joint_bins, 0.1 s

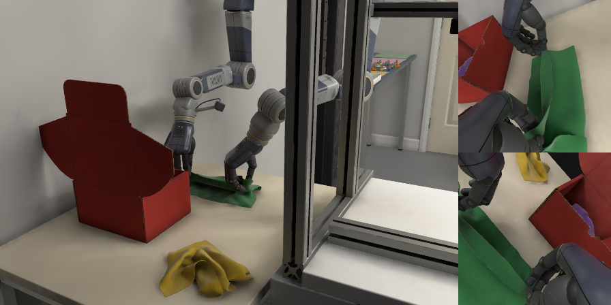R joints 10 5 -10 84 9 -62 -17, 457 -182 51, -16 -4 -99, 95 25 -17, 0, tips 16 42 123, 21 56 125, 4 56 124, -13 53 122, -28 55 110. L joints -12 20 -9 66 25 -68 -43, 454 4 48, -16 10 -98, -48 86 17, 0, tips 15 -43 122, 20 -56 125, 4 -57 124, -13 -54 122, -28 -56 109. Torso joints 743. Base. Camera 1452 559 549, -81 -49 -34, -51 86 -3

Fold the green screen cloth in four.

126 132 127 122 126 127 131 0 128 128 128 128 128 128 128 128 128 128 128 128 128 128 128 127 131 128 122 127 130 128 0 128 128 128 128 128 128 128 128 128 128 128 128 128 128 128 128 128 128 128
